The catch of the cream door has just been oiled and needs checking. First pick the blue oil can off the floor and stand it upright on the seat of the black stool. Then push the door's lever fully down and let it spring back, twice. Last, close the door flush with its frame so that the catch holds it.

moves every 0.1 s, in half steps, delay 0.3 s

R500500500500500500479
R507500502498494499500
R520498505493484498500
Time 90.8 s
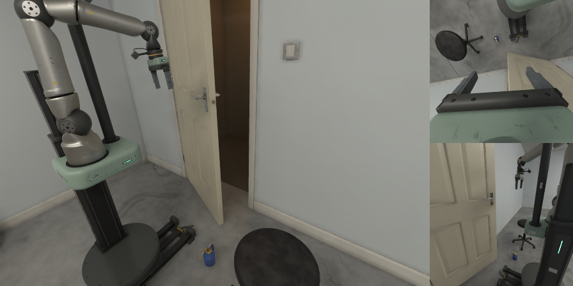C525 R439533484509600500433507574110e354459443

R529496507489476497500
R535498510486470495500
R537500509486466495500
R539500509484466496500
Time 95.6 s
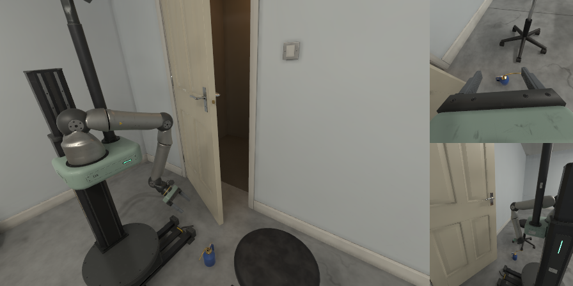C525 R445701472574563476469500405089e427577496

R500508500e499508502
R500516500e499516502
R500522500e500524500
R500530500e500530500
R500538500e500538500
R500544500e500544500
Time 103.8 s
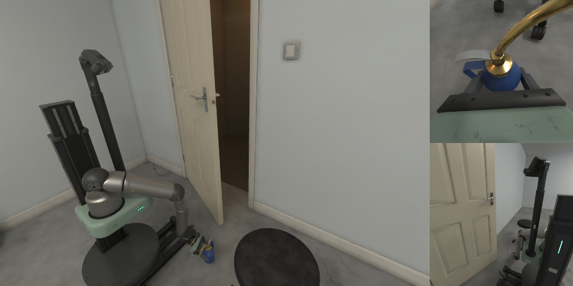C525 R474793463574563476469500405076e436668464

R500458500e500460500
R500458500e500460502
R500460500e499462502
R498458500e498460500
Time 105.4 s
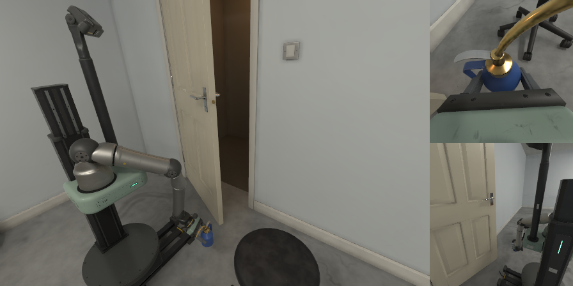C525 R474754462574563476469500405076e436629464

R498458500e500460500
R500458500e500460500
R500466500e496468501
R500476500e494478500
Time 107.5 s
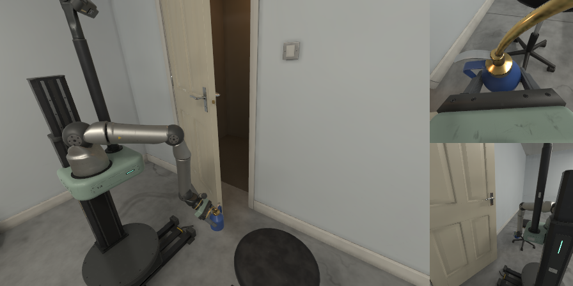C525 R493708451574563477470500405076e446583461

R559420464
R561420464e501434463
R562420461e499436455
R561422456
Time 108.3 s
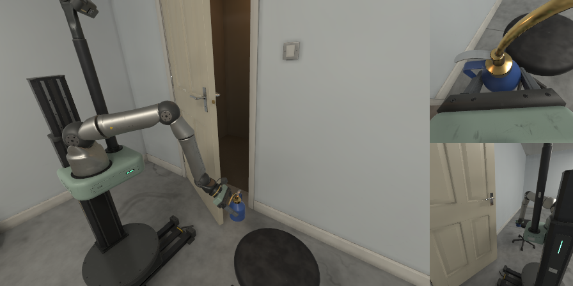C525 R520673433574563476470500405076e448552446

R552472414500498500500
R547488410
R542498407e496530410
R540504405e489540393
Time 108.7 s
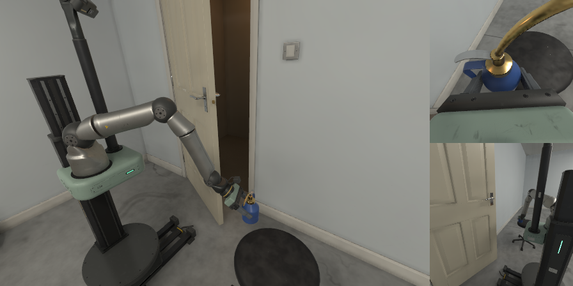C525 R534663416574563476470500405076e447546436

R539506401e484548399
R537516410e482560412
R531528420500498498500e481572426
R521544443e485578448
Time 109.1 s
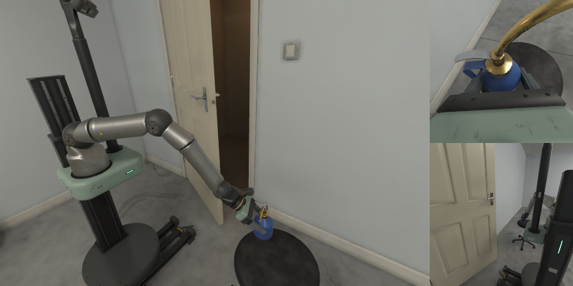C525 R543663395574563477470500405076e446552417

R513554470
R506550490e489566482
R501538498e487550483
R498520500e494526491
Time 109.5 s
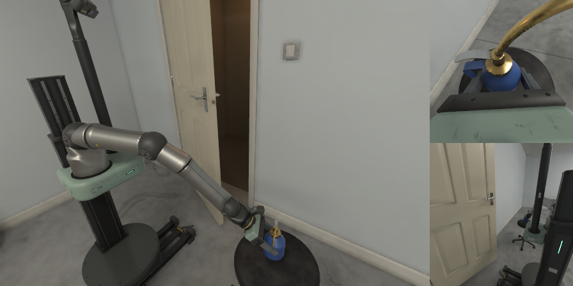C525 R549669380574563477471500404076e442568402

Re499508496
R499502502
hold
R500498500
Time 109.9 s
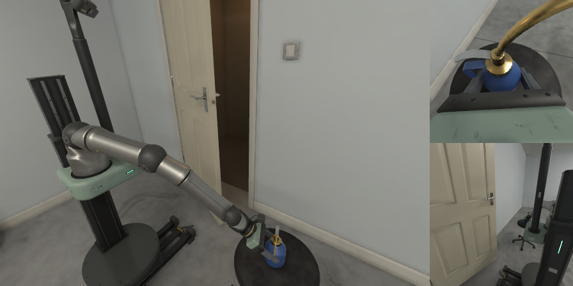C525 R550678379575563477471500404076e441579399

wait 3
R500500500500500500513
hold
R498500500
R481490507e490474478
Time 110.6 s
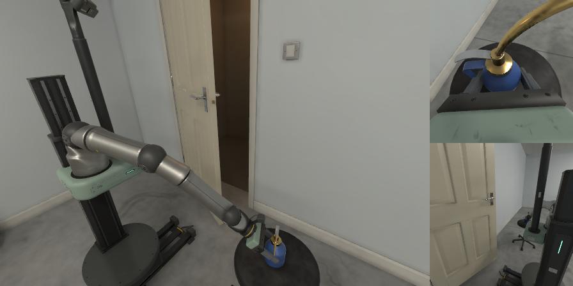C525 R550678379575563477471500404078e440579399

R458472515e483444457
R439454520e475420444
R426444525
R421442531
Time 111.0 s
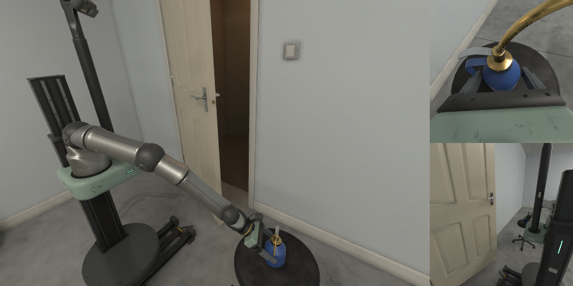C525 R547676380575563477471500404089e440576397

R423442538e467418467
R433452554502500500500e475436482
R444460572504500499500e488448501
R454468586e500460515
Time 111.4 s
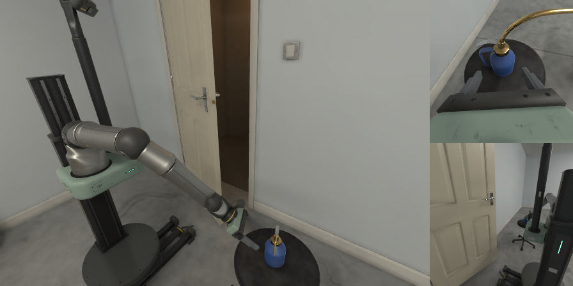C525 R530663386575562477471500404089e434557387

R460474593504500499500e508470525
R465474596e512472530
R462470594504500499500
R461464590503500497500
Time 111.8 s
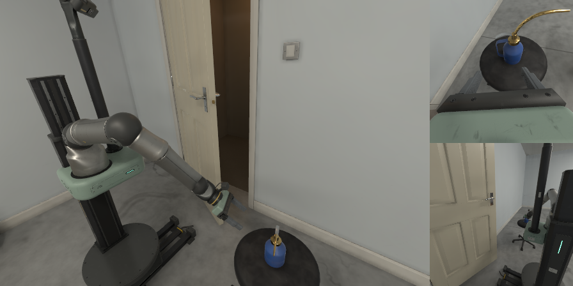C525 R518655403575562478471502404089e430545386

R461462589503500497500
R460458587504500499500e507456544
R459454583504500499500e506454548
R459448583503498497500e500456541
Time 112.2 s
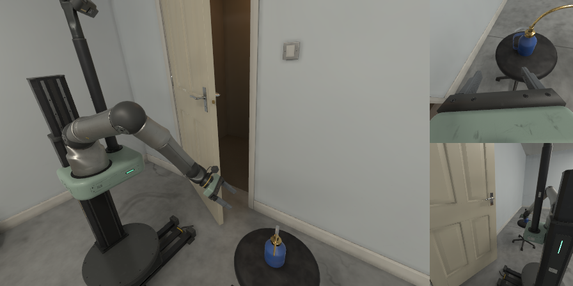C525 R510647423576561480471505404089e432539392

R459446581503498497500e497458538
R460444576504498499500e493456537
R459440574504498499500e491454537
R459438573504496499500
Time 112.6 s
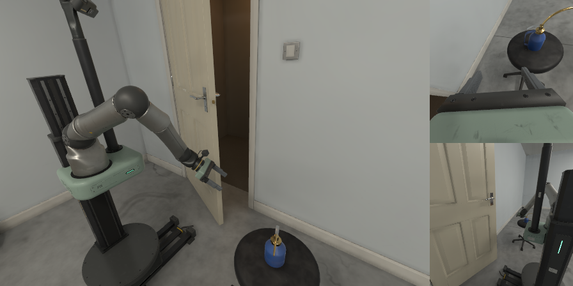C525 R500636442578561483472508404089e433529402

R459436573504496499500
R460436570504496499500
R460432570504494499500
R460430568504494499500e469452531
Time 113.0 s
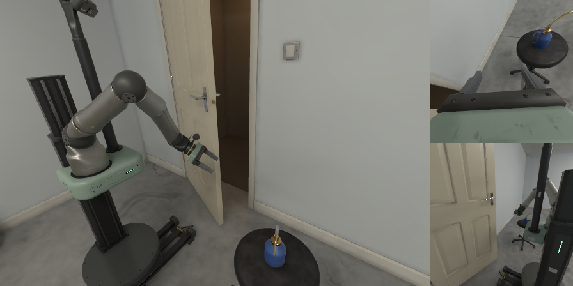C525 R491623459579560487475511404089e431519410

R460430568503494497500
R461430566504494499500
R462430568504492499500
R462428568504490499500
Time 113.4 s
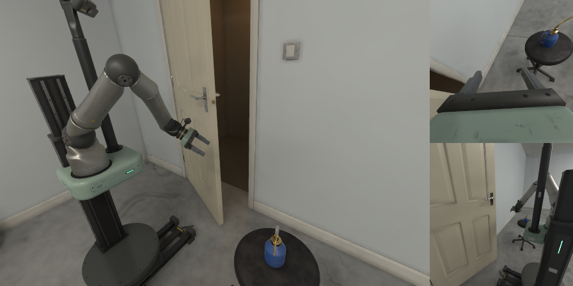C525 R482607475580560492479515403089e425507418

R461428566504490499500e452456521
R459428564504490499500
R459430564504488499500
R457428567504488499500
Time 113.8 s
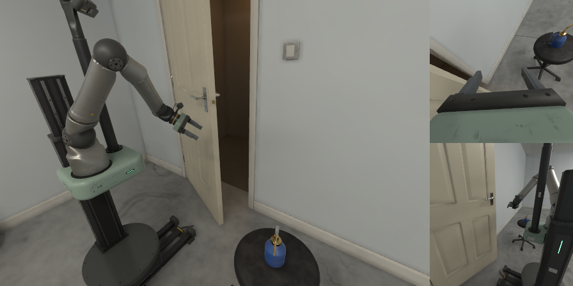C525 R473591490581559499485518403089e415495425

R459428566504488501500e447468511
R457430567504486501500e452474506
R455432567504484499500e452476506
R453430568504484499500e456478505
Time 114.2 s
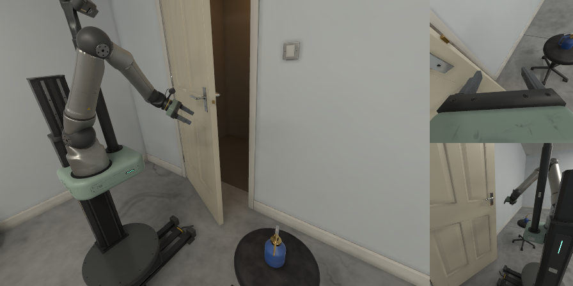C525 R463575504581558507494521402089e403486430

R453432566504484501500e465484501
R451434566504482501500e477490498
R449434567504482501500e487494497
R448436563504482499500e493498498
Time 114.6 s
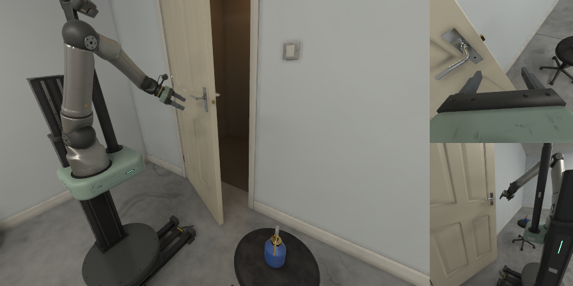C525 R453559519579558519506524403089e392480432

R451444558504482499500e500500498
R462456545504486501500
R473470532502490500500
R486486516500494500500
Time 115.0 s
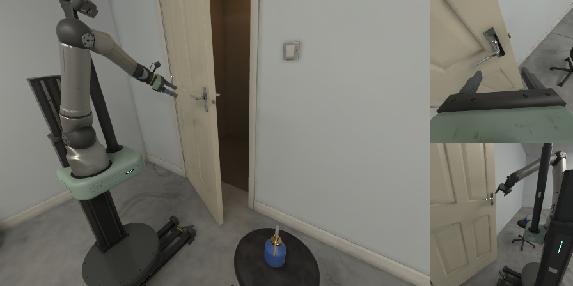C525 R441545534576557531519526405089e388479431

hold
R502500500
hold
R500500500
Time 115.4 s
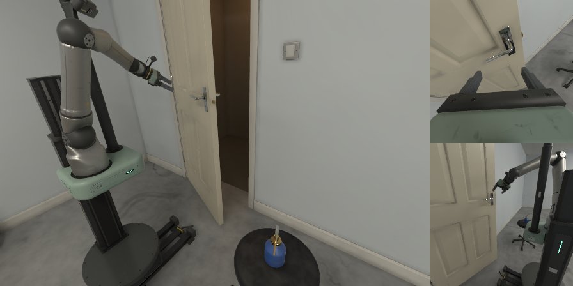C525 R436539540573557537525528407089e388479432

B500507500
B500522500
B499536500
B499542499
B500538499
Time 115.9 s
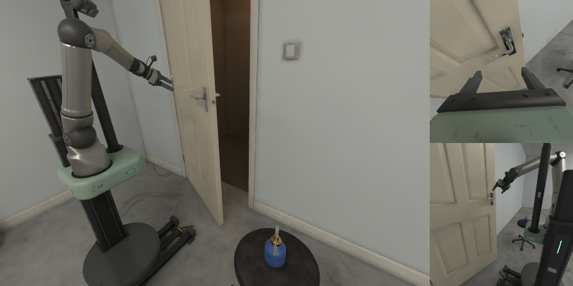C525 R437539541573557537525528407089e389479432

B500526500
hold
hold
hold
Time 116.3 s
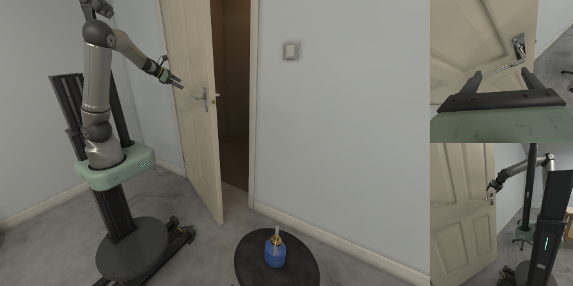C525 R449540554573558537525528407089e400479445

hold
hold
R518514508500500500460
R537528517500500500460
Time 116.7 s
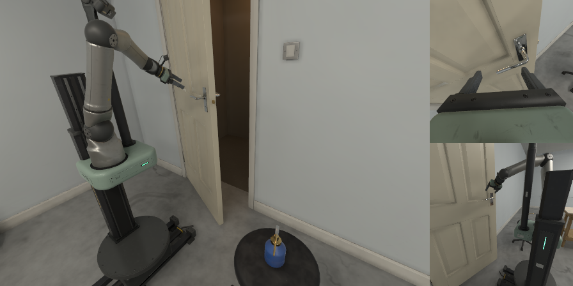C525 R449539555573557537525528407089e401479447

R543534524500500500460
R545534522500500500460e537514530
R547536523500500500460e552522526
R547538521502500500460e554526525
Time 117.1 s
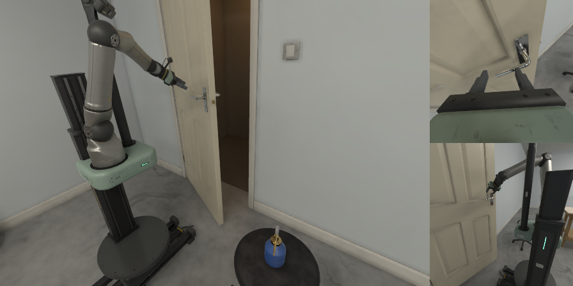C525 R454544557573557536525527407049e401479450

R534542518502500500489
R522546513
R508548508
R502550501
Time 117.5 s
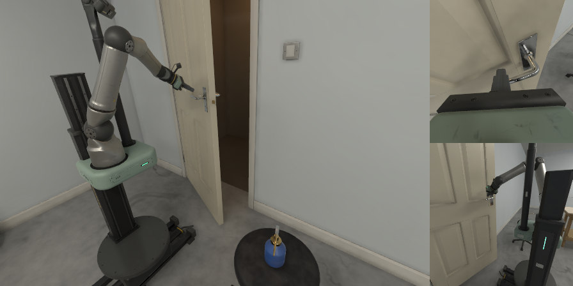C525 R464552562573557537524528407000e411483457

R503552495
R505550488
R506544484
R506536484e522516496
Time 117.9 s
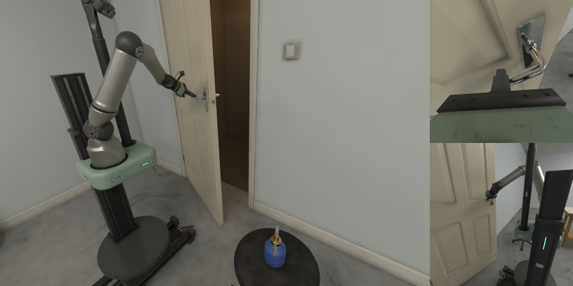C525 R467563564574557537525528407000e418487461

R505524488
hold
hold
R505512495
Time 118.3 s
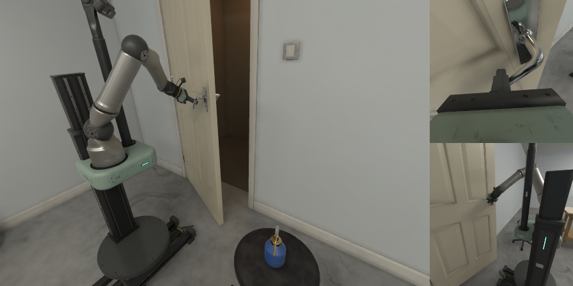C525 R467571561574557537525528407000e423491462

R506514492
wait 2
R502496500
R498478507
R495460512
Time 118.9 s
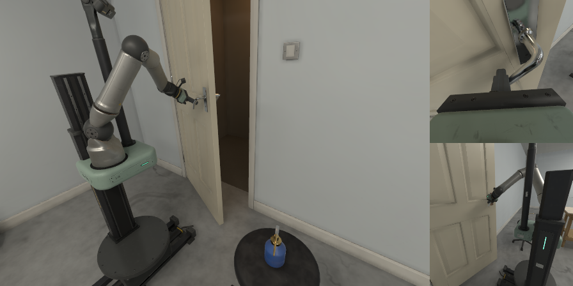C525 R467571561574556537525528407000e423491462

R496454509
R499452504
R499454502e478486487
R500458498e482488486
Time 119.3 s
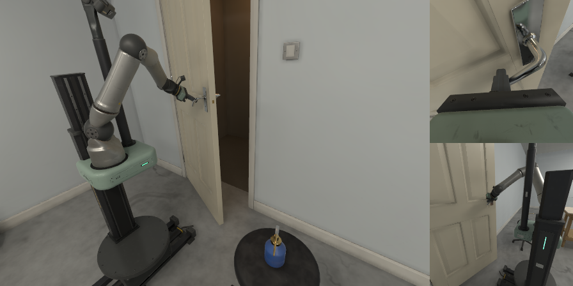C525 R467566563573557537525528407000e421489462

R501468498
R500498500
R499530504
R500544502
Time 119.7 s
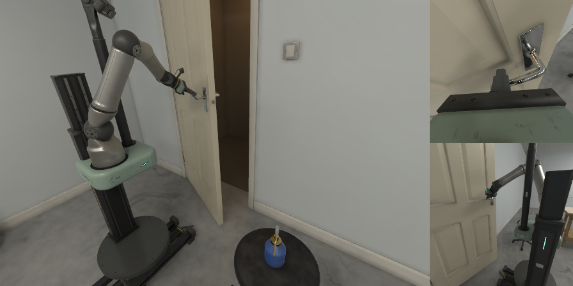C525 R466557564573557537524528407000e416486460

R501546496
R503550489
R507548486
R510542483e524518498
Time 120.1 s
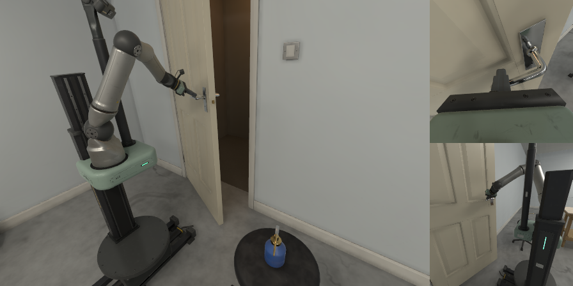C525 R466560564573557537525528407000e417487461

R510534483e521516495
R507522488
hold
hold
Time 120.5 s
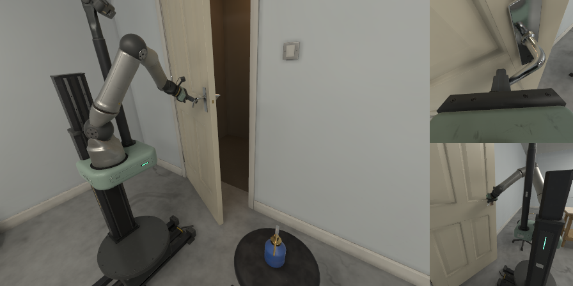C525 R467570562574557537525528407000e422490462

hold
R502496501
R498476509
R495456514
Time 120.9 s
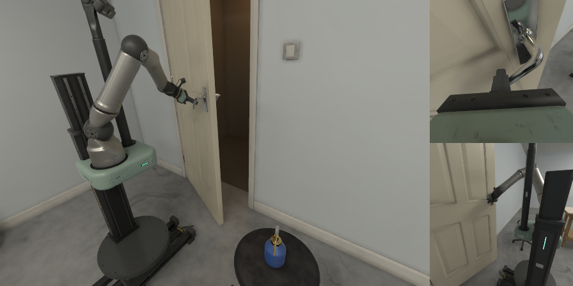C525 R467571561574556537525528407000e423491462

R496450509
R499448504e476482488
R500452502e480486487
R510470506
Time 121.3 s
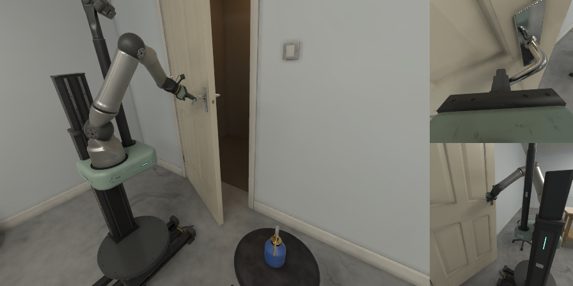C525 R467564563573557537525528407000e420489462

R516490514
R522502515
R520508513
R519508510500498500500
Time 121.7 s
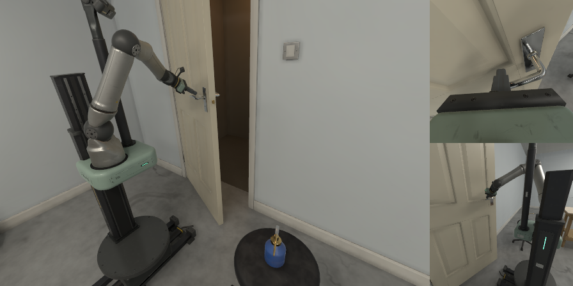C525 R468556565573557537524528407000e416486460

R517508510
R523512511498498500500
R526514512498498499500
R529516517500498498500
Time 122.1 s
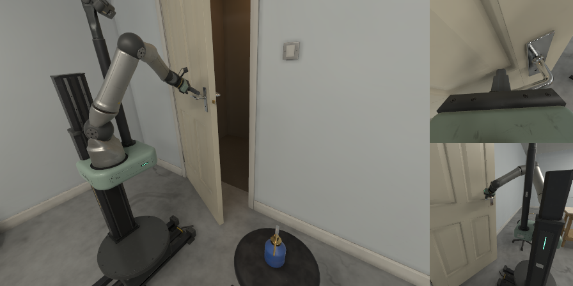C525 R471557567573557537525528407000e420489462

R532520521500496498500
R541530525498496500500e541534516
R550536526498496500500e546542519
R556542527498494499500e542544520
